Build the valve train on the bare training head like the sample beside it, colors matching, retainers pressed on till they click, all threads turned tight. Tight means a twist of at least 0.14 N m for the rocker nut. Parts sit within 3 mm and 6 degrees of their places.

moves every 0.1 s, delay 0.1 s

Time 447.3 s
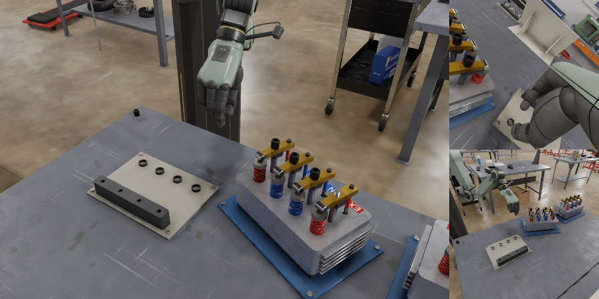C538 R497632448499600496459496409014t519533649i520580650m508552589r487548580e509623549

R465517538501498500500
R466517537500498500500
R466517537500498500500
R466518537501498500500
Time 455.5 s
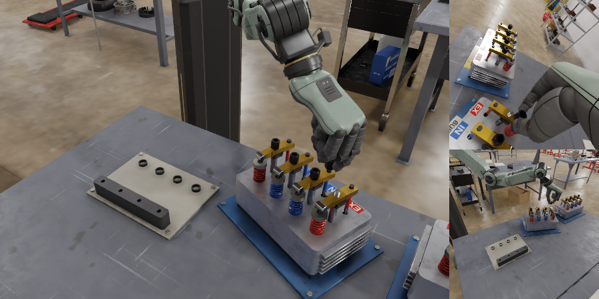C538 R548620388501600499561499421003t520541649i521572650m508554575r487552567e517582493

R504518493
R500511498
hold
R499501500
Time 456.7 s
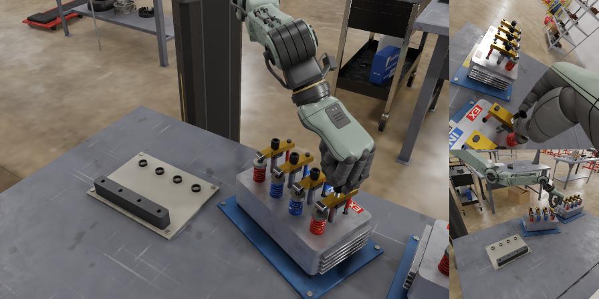C538 R551629384502600497563497422003t520541649i521572650m508554575r487552567e518579491

R500505500
R500503500
hold
hold
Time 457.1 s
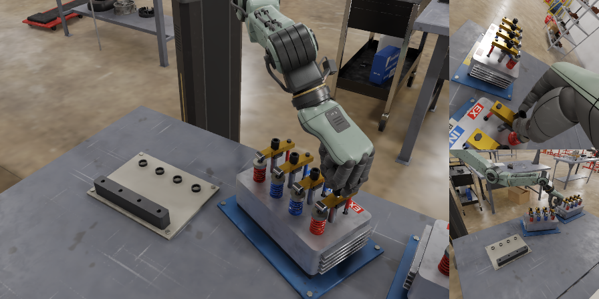C538 R551630384501600497563497422003t520541649i521572650m508554575r487552567e518579492

R500500500500509500500
R500500500500518500500
R500500500500525500500
R500501500500529500500
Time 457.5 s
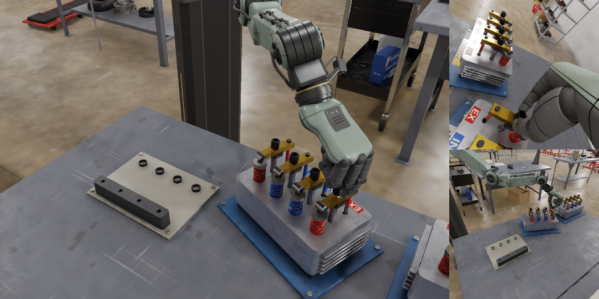C538 R551630385501600498547497412003t520541649i521572650m508554575r487552567e520583494

R500501500499530501500
R500501500500531501500
R500501500500531500500
R501501500500531501500
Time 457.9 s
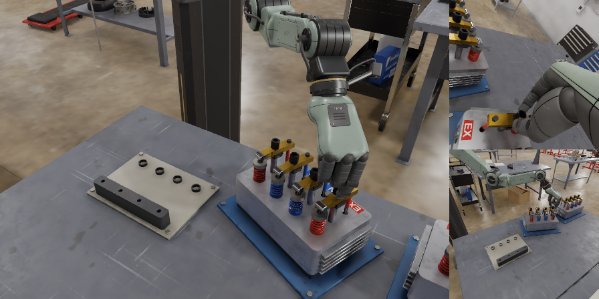C538 R551630385500600497502497400003t520541649i521572650m508554575r487552567e526588499

R501501500500532501500
R500501499500532501500
R500500499500529501500
R500500499500523501500
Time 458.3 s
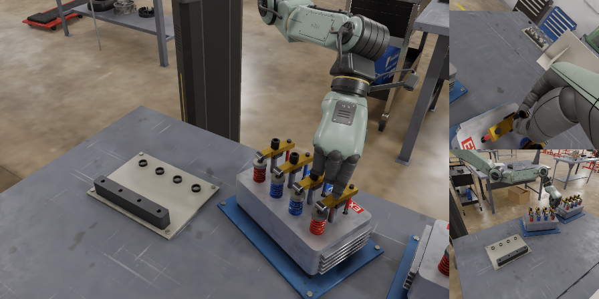C538 R551630385498600497456497410003t519541649i521572650m508554575r487552567e534583498

R500500499500513501500
hold
R499500500501501500500
hold
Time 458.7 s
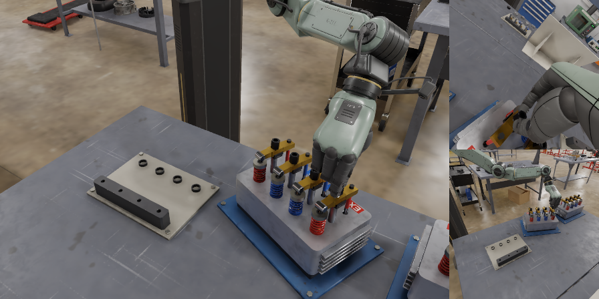C538 R552630385497600497442496419003t519540649i521571650m508554575r487552567e538577495

Rt501508498i501492498m500500501
Rt500500499i501500499m500500502r500499502
Rt499495500i500505500m500500503r500499503
Rt496496500i503504500m500500503r500499503
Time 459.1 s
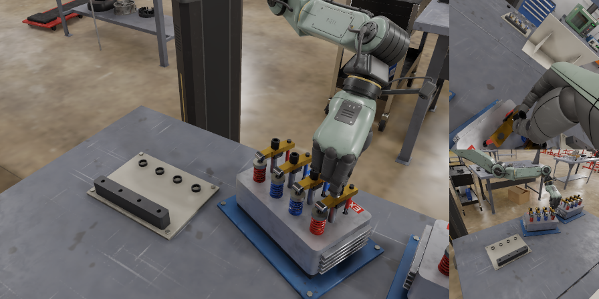C538 R551630385497600498441497419005t519539649i522572650m508554577r487552568e538576494

R500500500t491500500i508501500m500500503r500500503
Rt488505500i512496500
Rt488508500i511493500m500500502r500500502
Rt494508500i506493500m500500502
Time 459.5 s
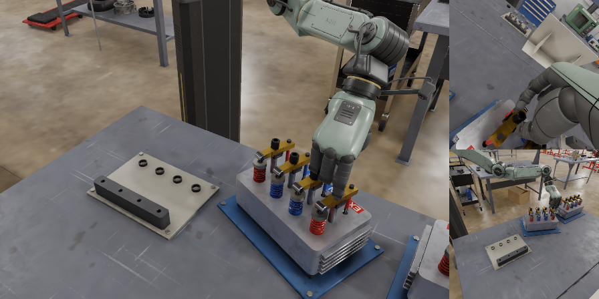C538 R551630385497600498441497419005t509539649i532573650m508554580r487551572e538576494

Rt501508500i499492499
Rt507509499i495491498r500500501
Rt508508499i495491498m500500501
R500500500t508504500i496494499
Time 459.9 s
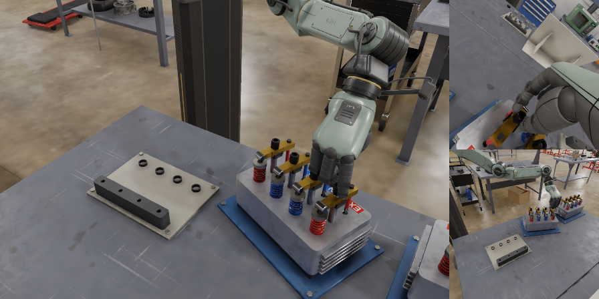C538 R551630385497600498441497419000t507547649i533566650m508554582r487551573e538576494

Rt508504500i496495498r500500501
Rt509504499i496495497m500500501
Rt509505498i495495497
Rt510505498i495495497
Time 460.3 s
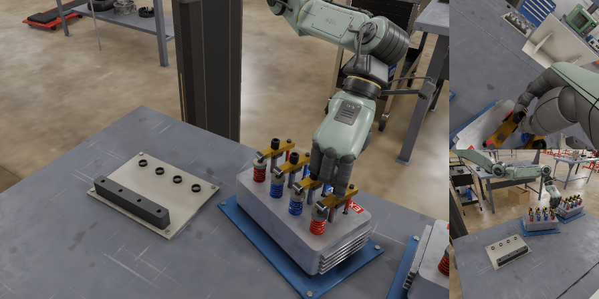C538 R551630385497600498441497419000t510544649i530568650m508554583r487551574e538576494

Rt511506497i495494497
Ri496493497
Rt510509498i497493498
hold
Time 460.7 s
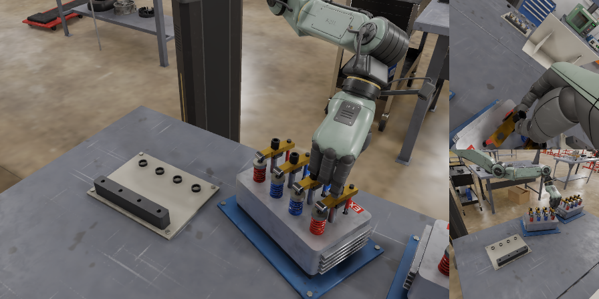C538 R551631385497600498441497419003t516540649i523570650m508554583r487551574e538576494

Rt504499500i498503500
Rt502496500i499505500
Rt500496499i500505499
Rt494499500i506502500
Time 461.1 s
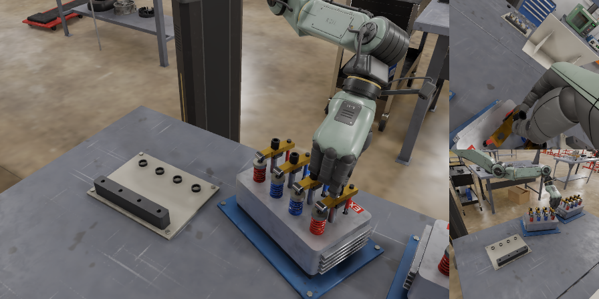C538 R551630385497600498441497419007t520537649i521574650m508554583r487551574e538576494

Rt488503500i511498500
Rt486507500i513493500
Rt490508500i509492500
Rt498508499i502492499
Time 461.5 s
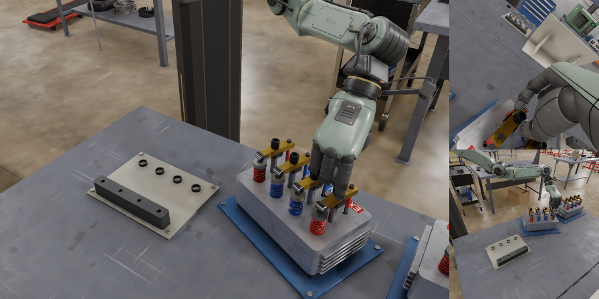C538 R551630385497600498441497419003t507540649i533571650m508554583r487551574e538576494

Rt505509499i497491498
Rt509509499i495491498
Rt508505500i496495499
Rt508504500
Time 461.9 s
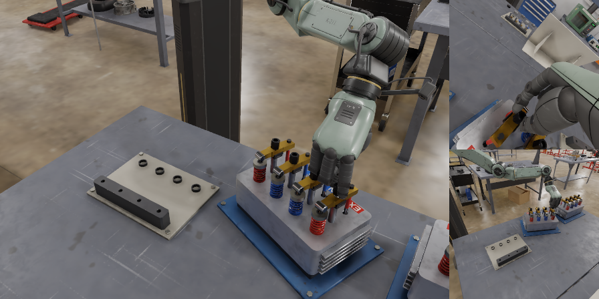C538 R551630385497600498441497419000t507546649i533565650m508554583r487551574e538576494

Rt508504499i496496498
R500501500t509505498i495496497
Rt510505498i495495497
Rt511506498i495495497
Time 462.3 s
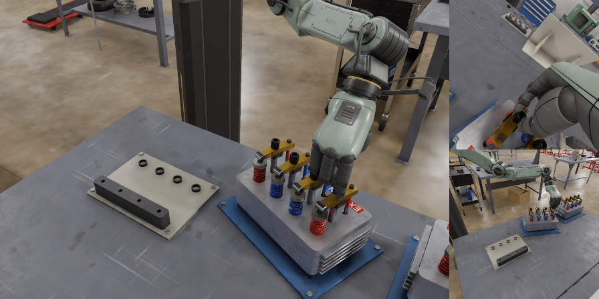C538 R551631385497600498441497419000t510543649i529568650m508554583r487551574e538576494

Ri495494498
Rt510508498
Rt509509497
Rt505499500i498502500
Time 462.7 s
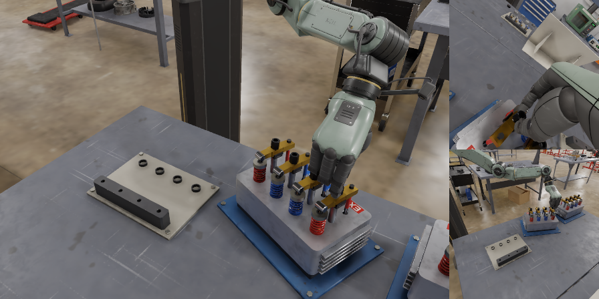C538 R551631385497600498441497419003t517540649i522571650m508554583r487551574e538576494

Rt503497500i498505500
Rt502496500
Rt496498500i503503500
Rt490501500i509499500
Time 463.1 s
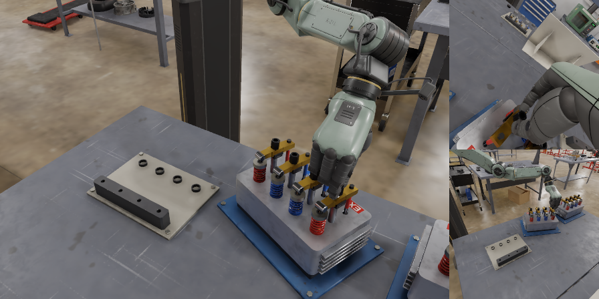C538 R551631385497600498441497419009t520537649i521575650m508554583r487551574e538576494

Rt486506500i513495500
Rt488508499i512493499
Rt494508499i505493499
Rt502509499i498492498
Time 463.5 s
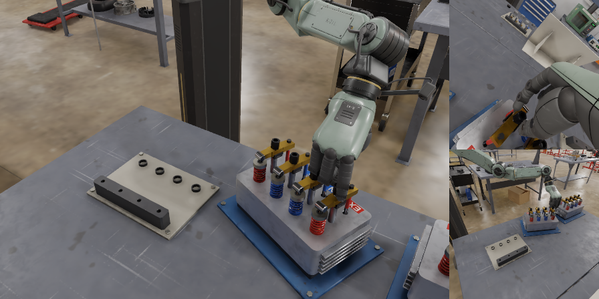C538 R551631385497600498441497419001t505542649i535570650m508554583r487551574e538576494

Rt508509499i495491498
Rt509506500
Rt508504500i497495499
Rt508504499i496495498
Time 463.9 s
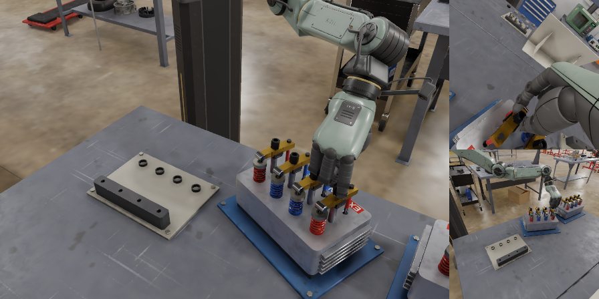C538 R551631385497600498441497419000t508546649i533566650m508554583r487551574e538576494

Rt508504499i495495498
Rt509505498i495495497
Rt510506498i495495497
Rt511507498i495494498
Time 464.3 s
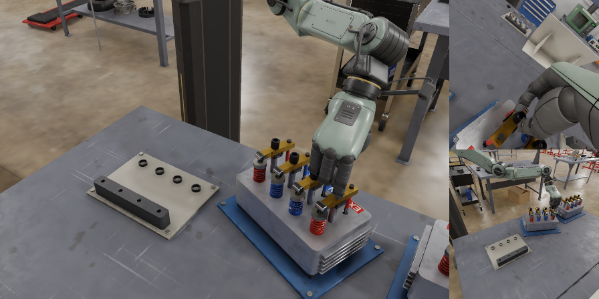C538 R551631385497600498441497419000t511543649i528569650m508554583r487551574e538576494

Rt511508498i496494498
Ri497493498
Rt506500500i498501500
Rt504498500i499503500
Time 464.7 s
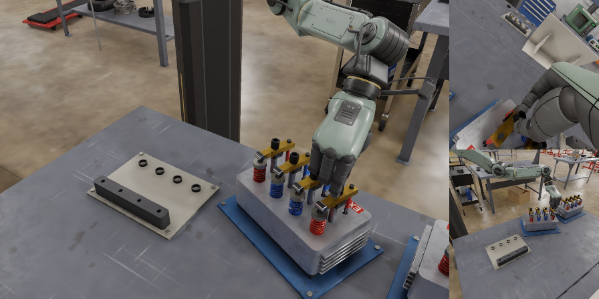C538 R551631385497600498441497419003t517540650i522571650m508554583r487551574e538576494

Rt502496499i499505500
Rt499497499i501504499
R500500500t492500499i506501499
Rt487504500i512497500
